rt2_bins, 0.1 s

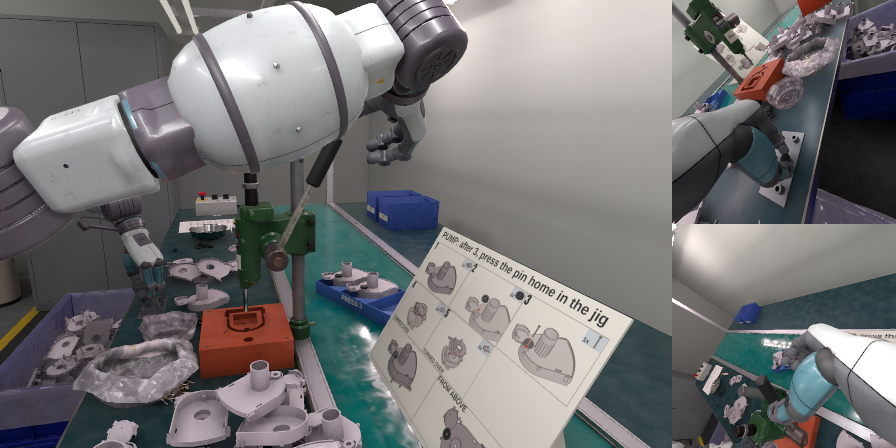R 945 -225 1202, -45 79 -42, 88 31 -36, 72, tips 21 11 153, 30 104 155, 6 104 154. L 541 219 794, -1 -1 -100, -64 77 0, 5, tips 21 -39 153, 24 -74 155, 9 -55 85. Base. Camera 724 -904 1231, 26 94 -23, 96 -27 1

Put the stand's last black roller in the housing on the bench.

0 128 128 128 128 128 128 100 128 128 128 128 128 128 128 128 128 131 127 134 128 128 128 255 128 128 128 128 128 128 128 128 128 128 128 128
